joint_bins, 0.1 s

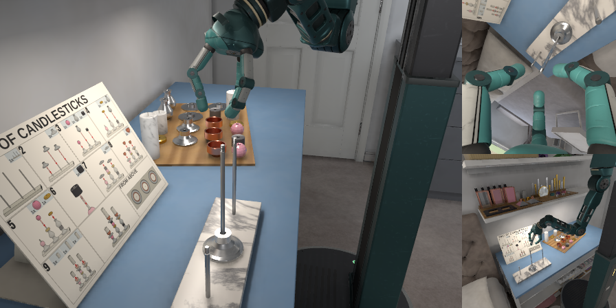R joints -72 12 111 -32 -78 -122, 278 433 1060, 10 39 -92, -95 -22 -20, 46, tips 0 -31 152, 27 16 152, -27 15 152. Torso joints 835. Base. Camera 112 1040 1285, 21 -87 -45, -97 -24 1

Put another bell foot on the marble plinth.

133 125 134 122 117 130 78 128 128 128 128 128 128 128 128 128 128 128 128 128
